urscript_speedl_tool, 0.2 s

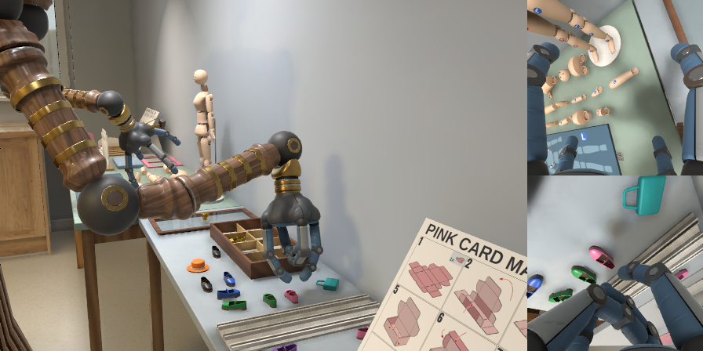R 71 436 1012, 8 94 -33, 35 -34 -87, 0, tips 0 35 114, 19 0 179, 0 -8 139, -19 0 179. L -385 319 1734, 38 78 49, 70 10 -70, 195, tips 0 110 179, 110 0 179, 0 -110 179, -110 0 179. Base. Camera 500, 0 21 98, 100 0 0

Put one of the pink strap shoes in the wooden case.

speedl(in_tool([0.000, -0.015, 0.018, 0.00, -0.02, 0.04]), a=5) # right
rq_move(255) # right
set_thumb([0.000, 0.000, 0.000]) # right
set_index([0.000, 0.000, 0.000]) # right
set_middle([0.000, 0.000, 0.000]) # right
set_ring([0.000, 0.000, 0.000]) # right
speedl(in_tool([0.000, 0.000, 0.000, 0.00, 0.00, 0.00]), a=5) # left
rq_move(0) # left
set_thumb([0.000, 0.000, 0.000]) # left
set_index([0.000, 0.000, 0.000]) # left
set_middle([0.000, 0.000, 0.000]) # left
set_ring([0.000, 0.000, 0.000]) # left
set_base([0.000, 0.000, 0.00])
